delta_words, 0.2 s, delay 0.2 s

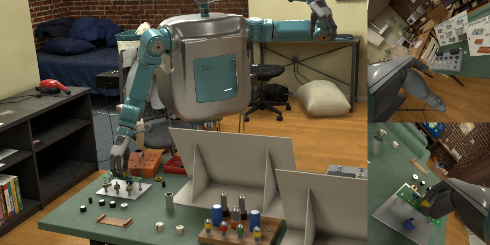R -272 735 1704, -2 100 -2, -44 -2 -90, 14, tips 15 33 124, 24 61 125, 7 62 125. L 516 315 1961, 0 100 0, -41 0 91, 96, tips 15 12 123, 21 -106 124, 4 -106 125. Base. Camera 807, -2 31 95, 100 6 0

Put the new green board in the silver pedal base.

R down 12 close 14t501510497i499496499m500495498 B500500500
